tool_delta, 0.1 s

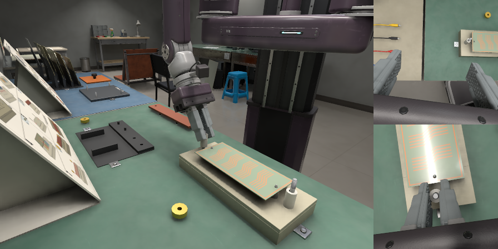R 48 241 504, 32 84 -44, -81 0 -59, 16. L 392 -28 262, -51 82 -28, -47 1 88, 94. Base. Camera 324, 1 39 92, 100 -2 0

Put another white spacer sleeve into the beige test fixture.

R496501504500500500493 L500500500 B500500500
